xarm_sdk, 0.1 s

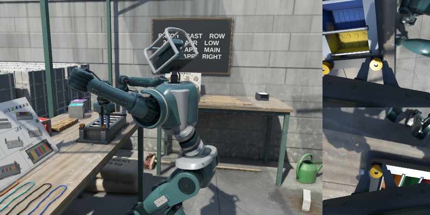R 458 -149 97, 0 0 -100, -67 75 0, 29. L 352 168 98, 0 -1 -100, -100 0 0, 29. Base. Camera -505 1159 475, 45 -87 -21, -88 -47 2
right.set_servo_cartesian([458.2, -149.0, 97.3, -180.0, -0.3, -138.2])
right.set_gripper_position(224)
left.set_servo_cartesian([351.8, 168.1, 98.3, 179.8, -0.4, -90.2])
left.set_gripper_position(226)
base.move(0.0, 0.0, 0.0)

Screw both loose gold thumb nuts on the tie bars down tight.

right.set_servo_cartesian([459.0, -149.4, 97.2, -179.7, -0.1, -161.4])
right.set_gripper_position(187)
left.set_servo_cartesian([352.3, 169.1, 98.2, 180.0, -0.5, -113.2])
left.set_gripper_position(188)
base.move(0.1, 0.0, 0.0)
